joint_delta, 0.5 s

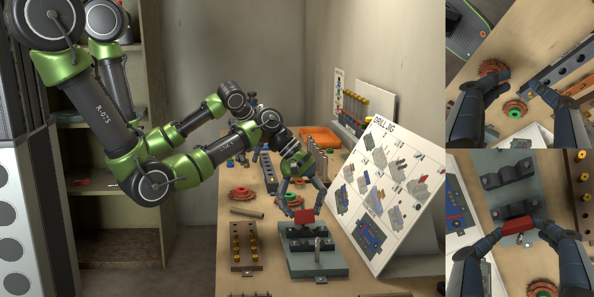R joints -31 19 89 -40 -80 -144, 585 -39 73, 5 -26 -96, -97 21 -11, 49, tips 0 -34 145, 12 27 147, -12 39 147. L joints 6 0 121 -21 -86 -151, 483 300 101, 0 0 -100, 77 64 -1, 29, tips 0 24 146, 12 -23 146, -12 -22 146. Torso joints 666. Base. Camera 372 -987 531, 2 96 -29, 100 -3 -4

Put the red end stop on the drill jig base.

R501499489504510506485t500513497i500481494m500501500 L500500500500500500501t500500500i500500500m500500500 B500500500
